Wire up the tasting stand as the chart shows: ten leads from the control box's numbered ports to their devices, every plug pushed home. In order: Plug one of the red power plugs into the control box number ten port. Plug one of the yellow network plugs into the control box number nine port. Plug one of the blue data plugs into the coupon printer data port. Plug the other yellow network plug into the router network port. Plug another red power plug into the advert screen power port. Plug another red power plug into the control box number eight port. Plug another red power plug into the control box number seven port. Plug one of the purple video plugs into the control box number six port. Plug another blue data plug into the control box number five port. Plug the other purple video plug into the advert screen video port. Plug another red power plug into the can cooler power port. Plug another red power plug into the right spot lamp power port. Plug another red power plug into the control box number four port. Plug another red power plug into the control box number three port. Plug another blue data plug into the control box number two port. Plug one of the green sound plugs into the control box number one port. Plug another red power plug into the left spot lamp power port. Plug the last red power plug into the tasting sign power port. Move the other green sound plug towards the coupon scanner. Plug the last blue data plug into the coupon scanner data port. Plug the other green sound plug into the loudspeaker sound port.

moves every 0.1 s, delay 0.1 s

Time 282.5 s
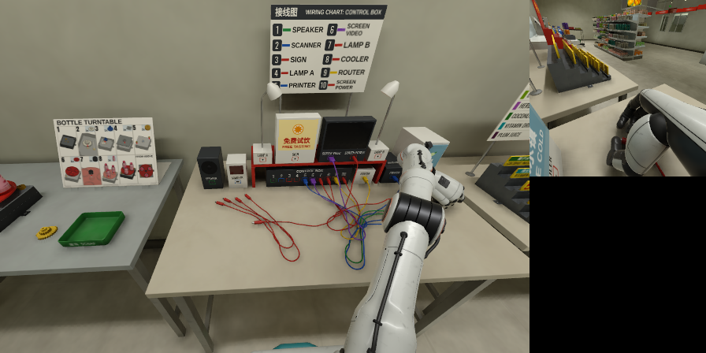C537 R687650420539585537570499428009t524545655i525589657m509562605r486557594l470556584e581588332 E497537

R494491495
R497496498
hold
hold
R491497496499501500500
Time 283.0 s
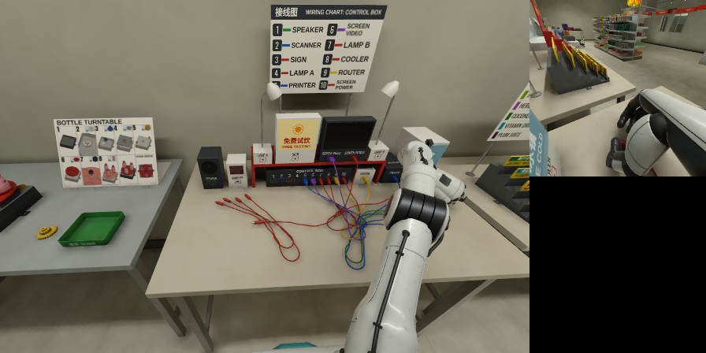C537 R686647419538585537570499428011t524543655i525590657m509562605r486557594l470556584e579584330 E497537

R482495494499502500500
R477494494500504500500
R480496494500505500500
R488498496
hold
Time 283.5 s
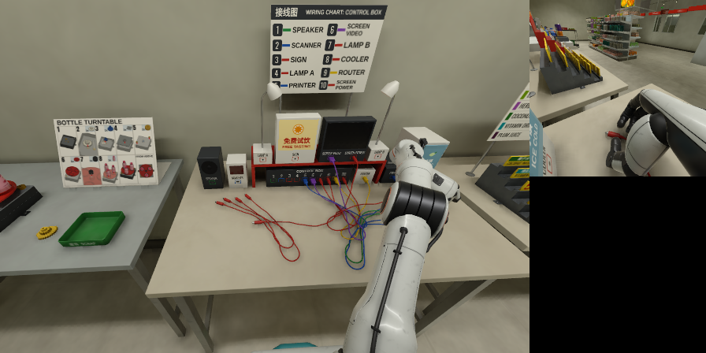C537 R677646417541585534566499425011t524543655i525590657m509562605r486557594l470556584e575578329 E497537

hold
hold
hold
R500500499
R502501498500499500500
R503502498500498500500
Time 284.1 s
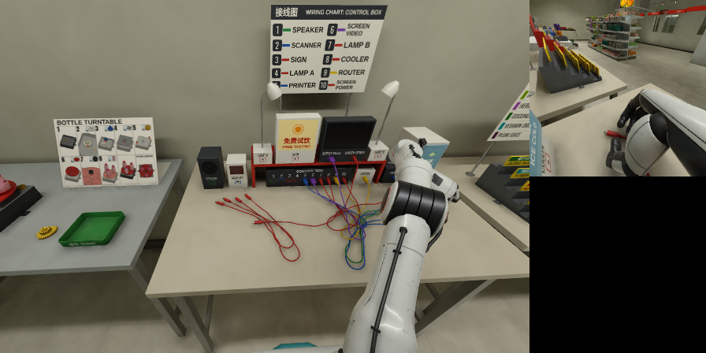C537 R677646416540585534565499424011t524543655i525590657m509562605r486557594l470556584e575578329 E497537

R503502498
R502501499500499500500
R503501499500499500500
R503501498500499500500
R503502498500498500500
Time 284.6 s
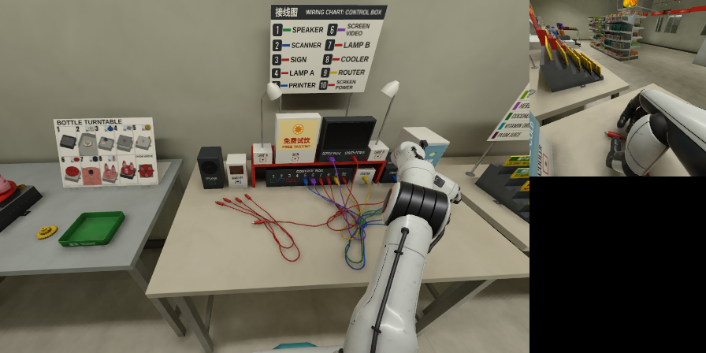C537 R679647416539585535567499426011t524543655i525590657m509562605r486557594l470556584e576578329 E497537

R502502498
R502502498501499500500
R501502499
R500502499
R500502499
